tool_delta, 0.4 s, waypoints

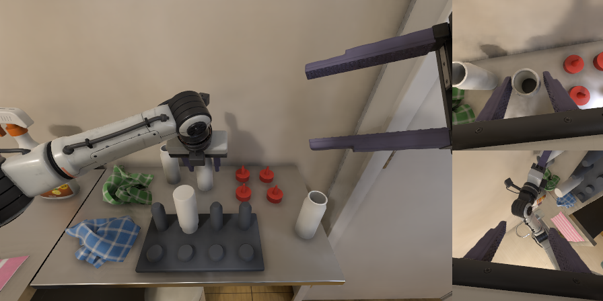R 114 111 237, -88 34 33, 0 70 -71, 83. L -62 394 445, 0 88 47, 100 0 0, 61. Base. Head 0 37. Camera 1379, 0 60 80, 100 0 0

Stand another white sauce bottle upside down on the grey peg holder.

L500500500500500500493 B500500500
